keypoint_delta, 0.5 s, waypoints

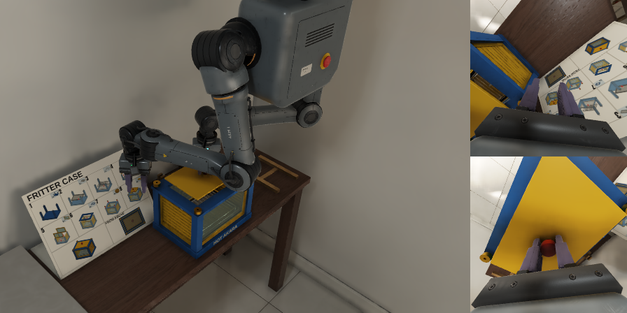R -35 944 1276, 0 100 0, -100 0 -7, 29. L -255 947 1160, 0 100 0, -100 0 1, 38. Base. Camera 1195, 4 57 82, 100 -7 0

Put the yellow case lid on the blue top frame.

R501525500491499500507499500 L500500500 B500500500
